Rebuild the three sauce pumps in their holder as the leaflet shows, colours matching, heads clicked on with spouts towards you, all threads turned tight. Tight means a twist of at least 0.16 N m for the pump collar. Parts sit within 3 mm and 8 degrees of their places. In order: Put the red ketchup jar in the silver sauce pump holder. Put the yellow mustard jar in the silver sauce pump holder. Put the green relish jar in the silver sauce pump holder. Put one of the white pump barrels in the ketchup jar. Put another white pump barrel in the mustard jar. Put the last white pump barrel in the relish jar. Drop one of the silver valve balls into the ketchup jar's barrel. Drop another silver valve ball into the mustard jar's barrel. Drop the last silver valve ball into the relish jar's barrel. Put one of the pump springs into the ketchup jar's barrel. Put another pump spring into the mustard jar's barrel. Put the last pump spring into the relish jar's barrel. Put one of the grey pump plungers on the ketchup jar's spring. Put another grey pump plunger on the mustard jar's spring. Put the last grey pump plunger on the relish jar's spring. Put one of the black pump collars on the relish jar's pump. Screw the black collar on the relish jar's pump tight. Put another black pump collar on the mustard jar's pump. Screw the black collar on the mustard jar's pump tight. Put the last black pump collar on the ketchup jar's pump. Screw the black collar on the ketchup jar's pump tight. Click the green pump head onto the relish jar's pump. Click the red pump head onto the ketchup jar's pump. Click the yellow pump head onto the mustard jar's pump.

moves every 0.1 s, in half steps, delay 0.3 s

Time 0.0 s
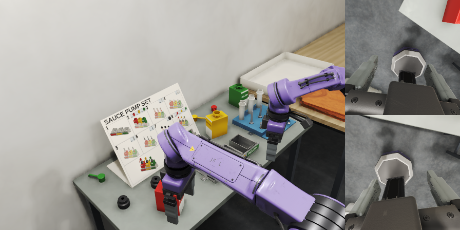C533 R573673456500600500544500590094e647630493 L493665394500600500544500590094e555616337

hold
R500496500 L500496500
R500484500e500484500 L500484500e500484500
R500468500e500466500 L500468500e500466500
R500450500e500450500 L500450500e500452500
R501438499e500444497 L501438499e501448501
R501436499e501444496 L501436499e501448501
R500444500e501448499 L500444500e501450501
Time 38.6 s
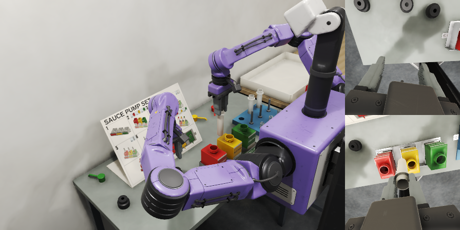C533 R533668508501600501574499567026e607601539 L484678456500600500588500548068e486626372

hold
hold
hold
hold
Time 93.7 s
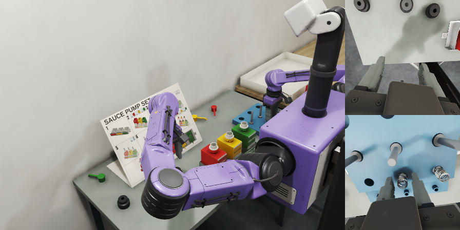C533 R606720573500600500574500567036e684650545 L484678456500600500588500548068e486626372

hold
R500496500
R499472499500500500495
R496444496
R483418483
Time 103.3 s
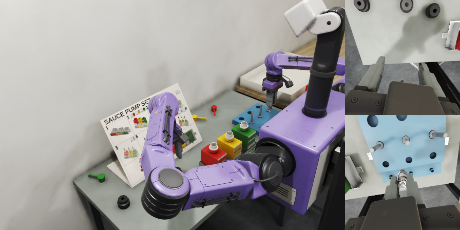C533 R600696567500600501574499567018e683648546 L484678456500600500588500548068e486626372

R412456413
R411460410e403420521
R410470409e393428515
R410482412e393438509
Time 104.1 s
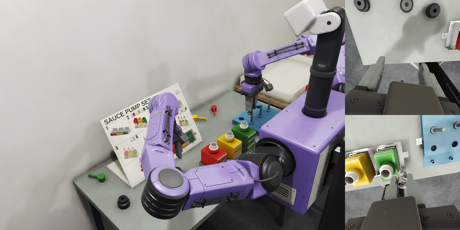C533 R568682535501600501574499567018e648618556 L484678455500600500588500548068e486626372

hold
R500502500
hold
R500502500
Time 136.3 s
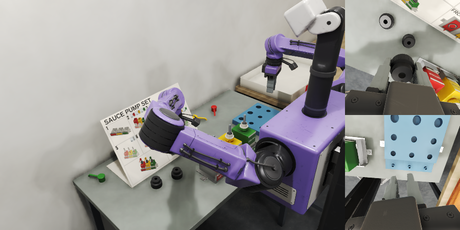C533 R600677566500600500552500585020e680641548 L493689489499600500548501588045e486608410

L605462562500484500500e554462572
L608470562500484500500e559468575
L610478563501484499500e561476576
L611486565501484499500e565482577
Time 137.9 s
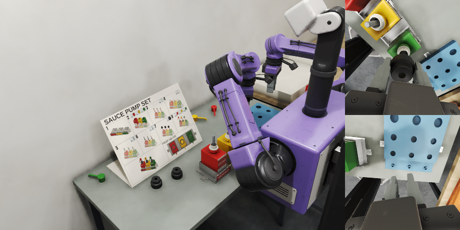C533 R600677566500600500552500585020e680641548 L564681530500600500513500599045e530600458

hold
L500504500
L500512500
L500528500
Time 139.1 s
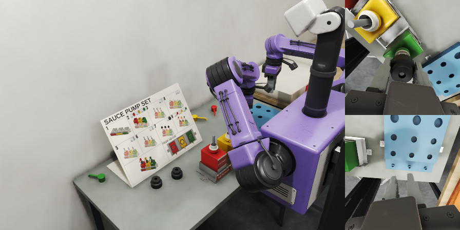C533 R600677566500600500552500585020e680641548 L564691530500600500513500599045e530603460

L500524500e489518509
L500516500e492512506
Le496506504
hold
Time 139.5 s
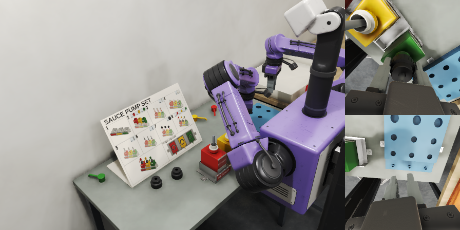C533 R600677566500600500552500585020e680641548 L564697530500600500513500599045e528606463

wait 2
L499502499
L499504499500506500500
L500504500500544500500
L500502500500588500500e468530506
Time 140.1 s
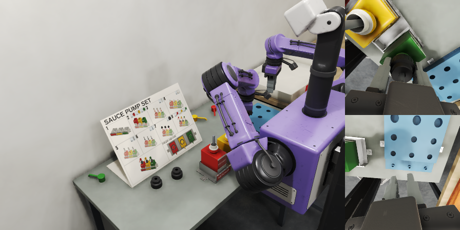C533 R600677566500600500552500585020e680641548 L564698530500600500513500599045e527608463

L500500500500618500500
L500500500500628500500e454546507
L500500500500628500500
L500500500500628500500e458550508
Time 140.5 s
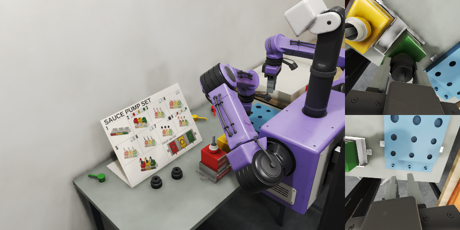C533 R600677566500600500552500585020e680641548 L564699530500600500545500589045e523612464

L500500500500628500500
L500500500500630500500e465554506
L499500499500630500500
L500502500499630499500
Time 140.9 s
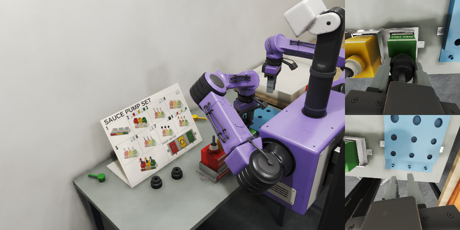C533 R600677566500600500552500585020e680641548 L564699530500600500595500531045e516620466

L500500500499630499500e479552505
L500500500500630500500
L500500500500630500500e482554502
L501502499500630500500
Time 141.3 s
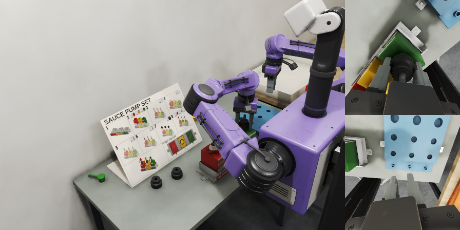C533 R600677566500600500552500585020e680641548 L564699530500600500588500453045e511629467

L501502499500630500500e489556503
L501500499500630500500
L500500500499628499500e495554503
Re499502501 L499500499499628499500
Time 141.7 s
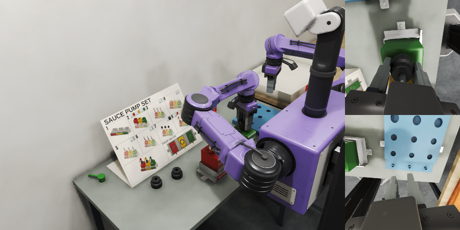C533 R600677566500600500552500585020e680641548 L564699530499600500527500404045e509638467

L499502499499630499500
L500502497500630500500
L500502500500630500500e503542500
L500502500500630500500e507548501
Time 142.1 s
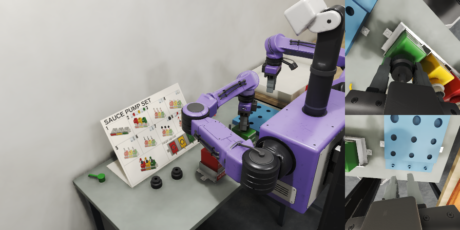C533 R600677566500600500552500585020e680641548 L564699530500600500450500413045e508648468

L500502500500630500500
L500502500500628500500e511550499
L500500497500612500500
L500500497500592500500
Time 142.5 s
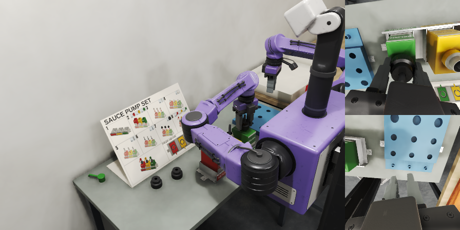C533 R600677566500600500552500585020e680641548 L564700530500600500403500476045e509655468

L501500499500556500500
L501500499500528500500
hold
hold
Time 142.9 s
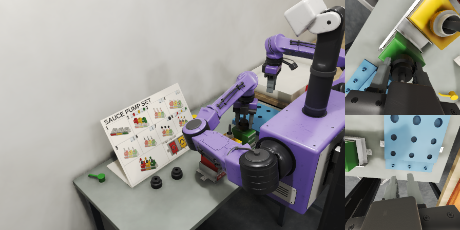C533 R600677566500600500552500585020e680641548 L564700530500600500408500540045e510661467

hold
L499500499500500500510
L499500499500500500509
hold
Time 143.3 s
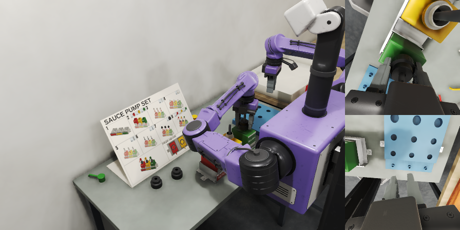C533 R600677566500600500552500585020e680641548 L564700530500600500411500546045e510661467

hold
L500500500500492500500
L500500500500458500500e499492501
L500500500500418500500
L501500499500390500500e492466500
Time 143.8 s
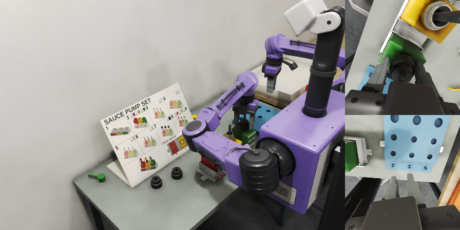C533 R600677566500600500552500585020e680641548 L564700530500600500411500547054e510661467

L500498500500380500500
L500500500500378500500e495456503
L500500500500376500500
L500500500500376500500e494456500
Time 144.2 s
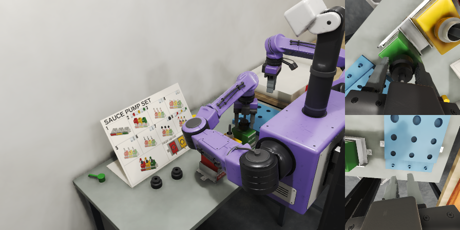C533 R600677566500600500552500585020e680641548 L564700530500600500400500508054e509658468

L500496500500376500500
L499498499499378499500e500462500
L499500499500378500500
L500500500500378500500e501458496
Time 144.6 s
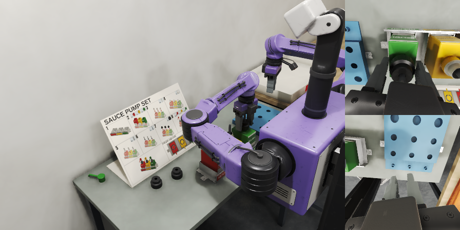C533 R600677566500600500552500585020e680642548 L564700530500600500428500430054e508647468

L500500500500378500500
L500498500500378500500e507458498
L500498500500378500500
L500500500500376500500e511456497
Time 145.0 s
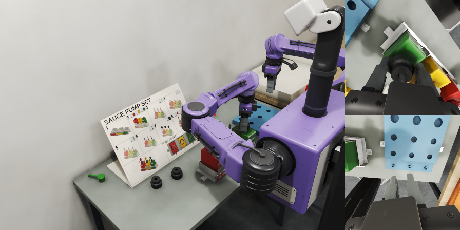C533 R600677566500600500552500585020e680642548 L564700530500600500496500400054e508639467

L500500500500376500500
L500500500500378500500e515454495
L500498500500378500500
L499498499500378500500e520458496
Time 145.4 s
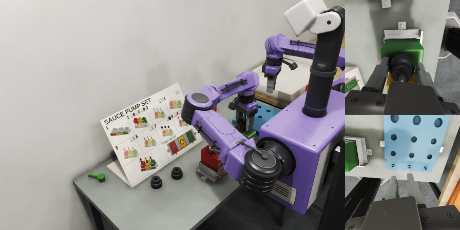C533 R600677566500600500552500585020e680642548 L564700530500600500566500425054e511631467

L499498499500378500500
L501500499500378500500e527458494
L500500500500384500500
L500500500500418500500
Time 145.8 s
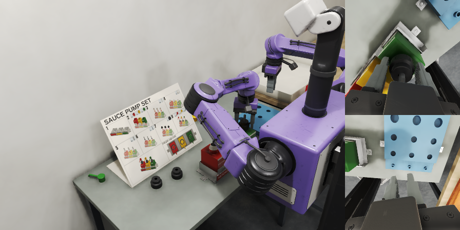C533 R600677566500600500552500585020e680641548 L564700530500600500598500482054e513624466

L500498500
hold
L500500500501500499486
hold
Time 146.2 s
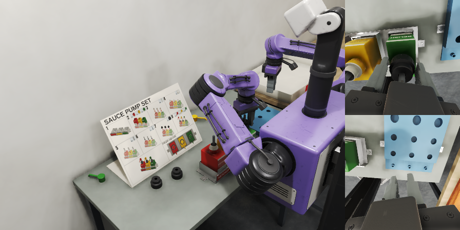C533 R600677566500600500552500585020e680642548 L564700530500600500588501548054e518617465

L500500500500500500500
hold
L500500500500508500493
L499500499500546500504e482522502
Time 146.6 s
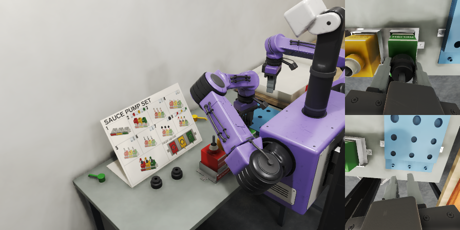C533 R600677566500600500552500585020e680642548 L564700530500600500585500552045e519616465

L499500499500590500500
L500500500500620500500e465552506
L500500500500632500500
L500500500500634500500
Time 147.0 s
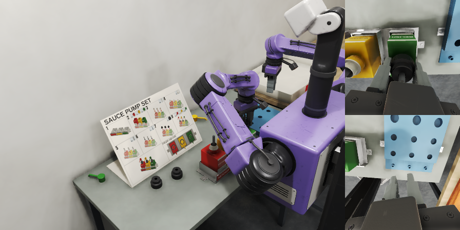C533 R600677566500600500552500585020e680642548 L564700530500600500589500546045e518617465

L500500500500634500500e478550504
L501500499500634500500
L500502500500634500500e480558504
L500502500500634500500
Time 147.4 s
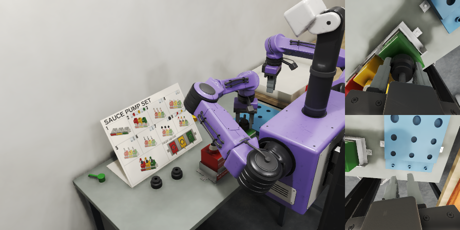C533 R600677566500600500552500585020e680642548 L564700530500600500596500471045e513626466

L500500500500634500500e488560505
L501500499500634500500
L501502499499634499500e495556503
L500502500500632500500
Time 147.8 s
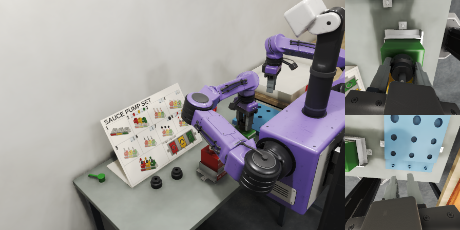C533 R600677566500600500552500585020e680642548 L564700530500600500543500410045e509635467

L500502500500632500500e500550500
L499502499500634500500e500552500
L500502497500634500500
L501502499500634500500e506550500
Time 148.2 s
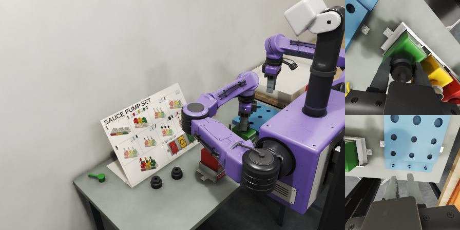C533 R600677566500600500552500585020e680641548 L564700530500600500463500407045e508644468

L501502499500634500500e510552501
L501502499500634500500
L499502499500634500500e513546501
L499502499499634501500e517550499
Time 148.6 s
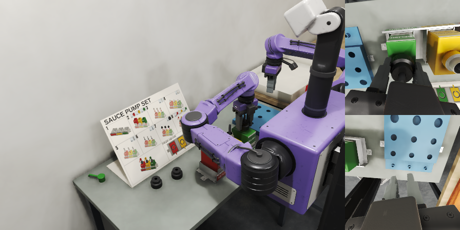C533 R600677566500600500552500585020e680642548 L564700530500600500407500464045e508653468

L500502497499634501500
L501502499500634500500e520546499
L501502499500626500500
L500502500500588500500e517532499
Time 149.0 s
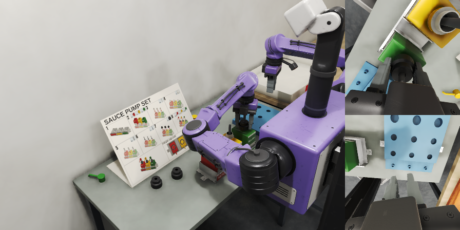C533 R600677566500600500552500585020e680641548 L564700530500600500416500554045e511664467

L500502500500544500500
L500502500500514500500
hold
hold
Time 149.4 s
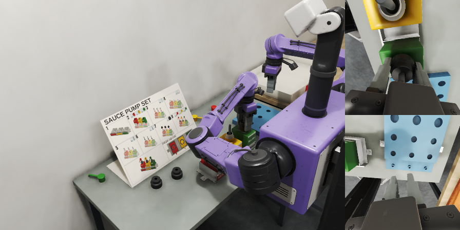C533 R600677566500600500552500585020e680642548 L564700530500600500465500594045e513669467

L499500499500498500510
hold
hold
L501500499
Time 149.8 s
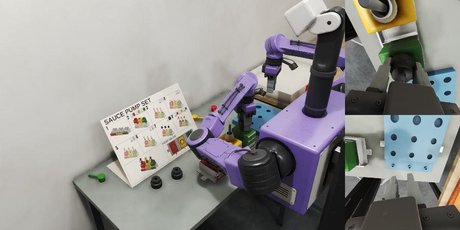C533 R600677566500600500552500585020e680641548 L564700530500600500471500596045e514670467

L501500499500492500500
L501500499500458500500
L500498500500418500500e487472502
L500498500500388500500
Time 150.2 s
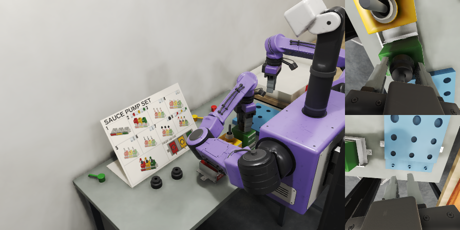C533 R600677566500600500552500585020e680642548 L564700530500600500470500595055e514670467

L500500500500378500500e485462502
L500500500500376500500
L500500500500374500500e486458501
L500498500500374500500
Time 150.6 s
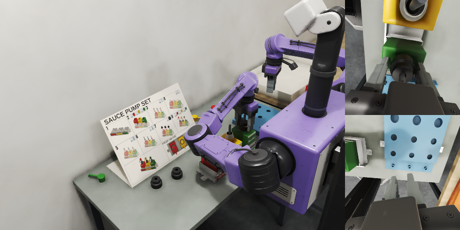C533 R600677566500600500552500585020e680641548 L564700530500600500428500569055e512666467

L500498500500376500500e490462499
L500498500500376500500
L500500500500376500500e494458500
L499500499500376500500e494454500
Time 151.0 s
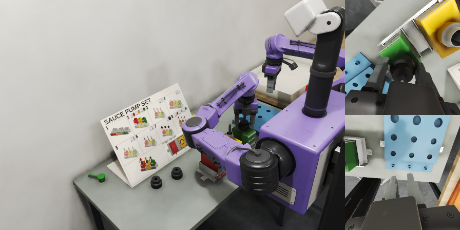C533 R600677566500600500552500585020e680642548 L564700530500600500401500490055e509656468

L499500499500376500500
L499498499500376500500e499456499
L500498500500376500500
L500498500500376500500e504456498
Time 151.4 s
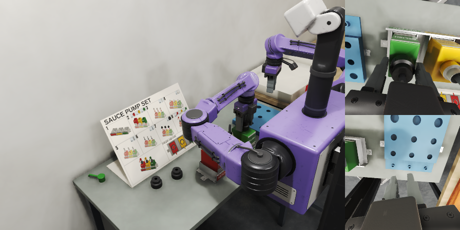C533 R600677566500600500552500585020e680642548 L564700530500600500436500424055e508648468

L500498500500376500500
L500498500500376500500e507456498
L500498500500376500500
L500500500500374500500e511456497
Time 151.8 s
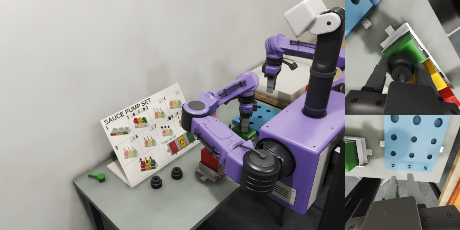C533 R600677566500600500552500585020e680642548 L564700530500600500497500400055e508641467

L500500500500374500500
L500500500500376500500e517456496
L500498500500376500500
L500498500500376500500e521454495
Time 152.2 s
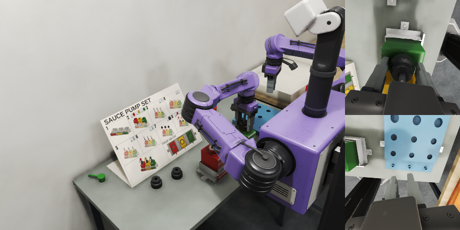C533 R600677566500600500552500585020e680642548 L564700530500600500575500434055e511631467

L500498500500376500500
L500500500500376500500e525460496
L500500500500382500500
L499500499500418500500
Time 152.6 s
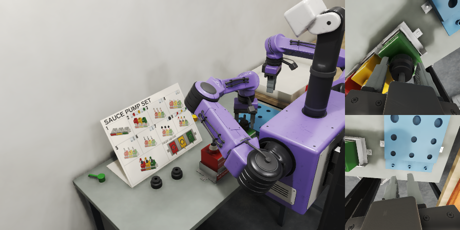C533 R600677566500600500552500585020e680641548 L564700530500600500600500504055e515622466

hold
hold
L500500500500498500485
hold
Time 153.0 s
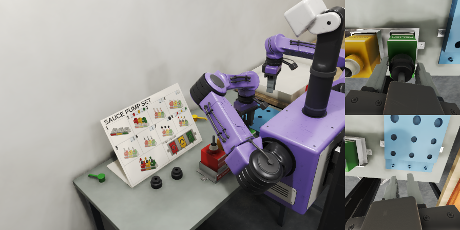C533 R600677566500600500552500585020e680642548 L564700530500600500583501556055e519616465

hold
hold
L500500500501508499493
L500500500501546499500e483518501
L499500499500590500500e472536504
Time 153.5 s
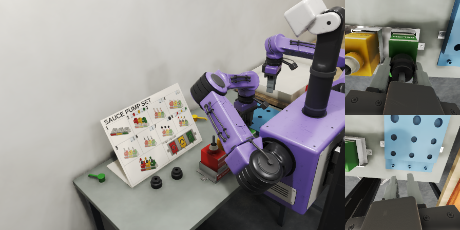C533 R600677566500600500552500585020e680642548 L564700530500600500582501557045e519616465

L500500500500620500500
L500500500500630500500e468554506
L500500500500632500500
L500500500500632500500e475554504
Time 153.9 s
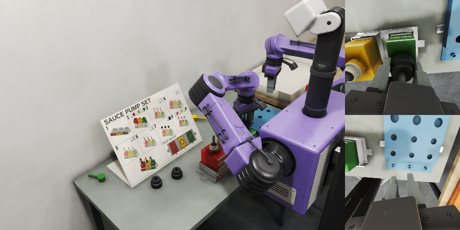C533 R600677566500600500552500585020e680641548 L564700530500600500597500526045e515621466

L500500500500634500500
L501500499500632500500e482552502
L501500499500632500500
L501500499500632500500e486554501
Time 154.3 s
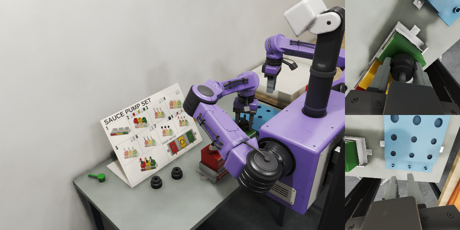C533 R600677566500600500552500585020e680641548 L564700530500600500585500448045e511630467

L500500500499634499500
L500500500499634499500e493554502
Re501496499 L500500500499632499500
L500500497500632500500e495552503
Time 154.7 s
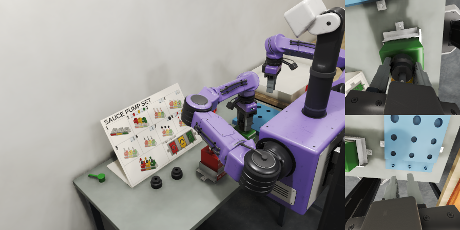C533 R600677566500600500552500585020e680642548 L564700530500600500520500402045e508639467

L499500499500632500500
L500502497500632500500e503556500
L500500500500632500500
L500502500500634500500e507554498
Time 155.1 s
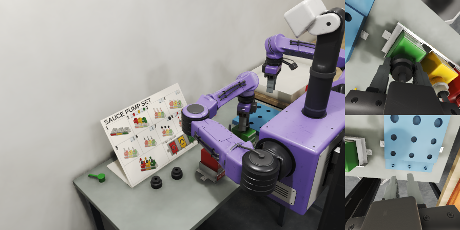C533 R600677566500600500552500585020e680641548 L564700530500600500442500419045e508648468

L500500500500634500500
L500500497500634500500e511548499
L501500499500632500500
L501500499500632500500e517548499
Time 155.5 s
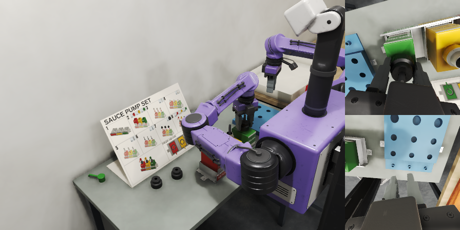C533 R600677566500600500552500585020e680641548 L564700530500600500403500477045e509655468

L500502500500632500500
L499502499500626500500e520544499
L499500499500588500500
hold
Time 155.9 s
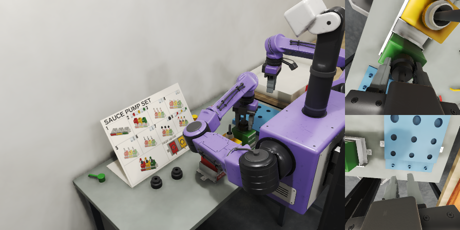C533 R600677566500600500552500585020e680641548 L564700530500600500417500556045e511663467

hold
hold
hold
L501500499500500500510
